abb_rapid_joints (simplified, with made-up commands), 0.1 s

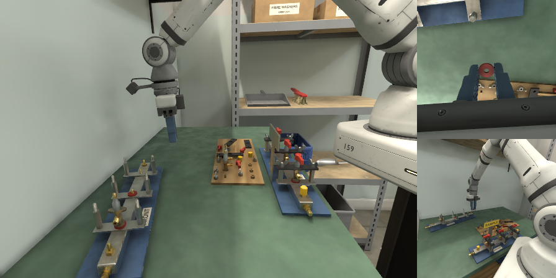R joints 22 43 90 -1 50 -12, 597 -227 137, -7 1 -100, -16 -99 0, 21. Torso joints 601. Base. Camera 643 373 320, -23 -92 -31, -97 25 -3
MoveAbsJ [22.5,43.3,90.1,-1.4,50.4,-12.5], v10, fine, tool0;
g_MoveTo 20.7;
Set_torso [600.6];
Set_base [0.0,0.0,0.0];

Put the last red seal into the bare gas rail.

MoveAbsJ [20.7,50.3,78.1,-1.0,54.7,-11.5], v500, fine, tool0;
g_MoveTo 0.3;
Set_base [0.1,0.0,0.0];
